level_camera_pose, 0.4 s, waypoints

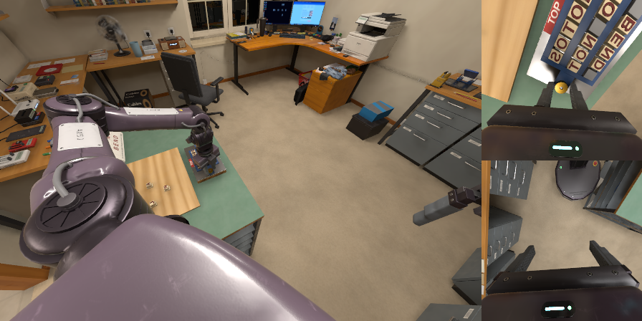R 370 284 69, 0 100 0, -82 0 58, 110. L -146 612 456, 0 100 0, 64 0 77, 33. Base. Head 35 50. Camera 664, 0 77 64, 100 0 0
R592571267500600500418500558110 L464653364500600500564500577033 B500500500 E500500

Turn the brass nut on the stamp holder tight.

L464653364500600500482500598033
